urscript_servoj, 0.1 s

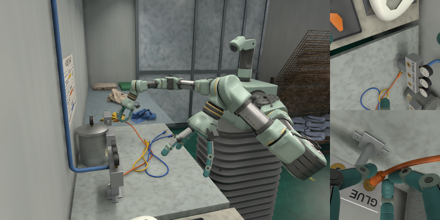R joints 84 62 -83 94 95 -81 -35, 603 -404 125, 47 0 -88, -4 100 -2, 14, tips 0 -21 145, 7 10 143, -8 9 141. L joints 66 67 -31 116 -149 129 11, 489 396 272, 50 -4 -87, 82 34 46, 142, tips 0 82 147, 71 -41 147, -71 -41 147. Torso joints 323. Base. Camera 729 981 608, -28 -92 -29, -96 28 3
servoj([1.4596, 1.0829, -1.4435, 1.6428, 1.6532, -1.4116, -0.6150]) # right
rq_move(230) # right
set_thumb([0.000, -0.021, 0.145]) # right
set_index([0.007, 0.010, 0.143]) # right
set_middle([-0.008, 0.009, 0.141]) # right
servoj([1.1581, 1.1660, -0.5440, 2.0253, -2.5941, 2.2574, 0.1905]) # left
rq_move(0) # left
set_thumb([0.000, 0.082, 0.147]) # left
set_index([0.071, -0.041, 0.147]) # left
set_middle([-0.071, -0.041, 0.147]) # left
set_torso([0.323])
set_base([0.000, 0.000, 0.0000])

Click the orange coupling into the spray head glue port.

servoj([1.3717, 1.1946, -1.4185, 1.8363, 1.4048, -1.2392, -0.4734]) # right
rq_move(216) # right
set_thumb([0.000, -0.021, 0.146]) # right
set_index([0.017, 0.012, 0.146]) # right
set_middle([-0.015, 0.011, 0.144]) # right
servoj([1.1589, 1.1652, -0.5454, 2.0243, -2.5953, 2.2577, 0.1902]) # left
set_base([0.000, 0.000, -0.0004])
